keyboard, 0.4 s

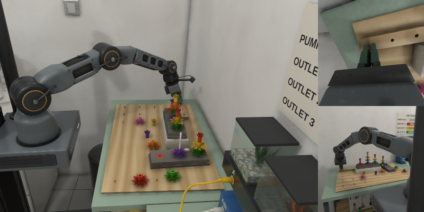R 121 562 1180, 36 93 1, 4 0 -100, 5. Base. Camera 613, 1 45 89, 100 -3 0

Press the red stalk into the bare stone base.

> a2 r18 x5
